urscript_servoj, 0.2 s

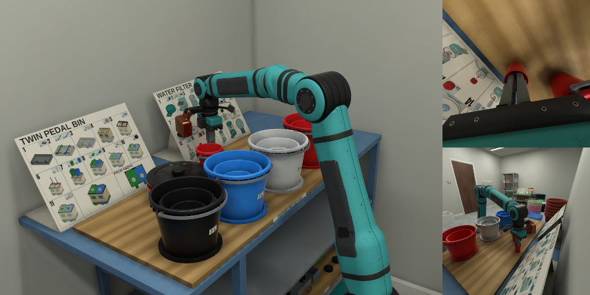R joints 18 16 87 0 77 -85, 778 -237 77, 0 0 -100, -92 39 0, 5. Camera -248 1043 722, 56 -74 -37, -80 -59 -4
servoj([0.3194, 0.2765, 1.5126, -0.0008, 1.3451, -1.4845])
rq_move(244)

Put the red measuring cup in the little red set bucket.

servoj([0.3194, 0.2763, 1.5193, -0.0005, 1.3384, -1.4846])
rq_move(238)
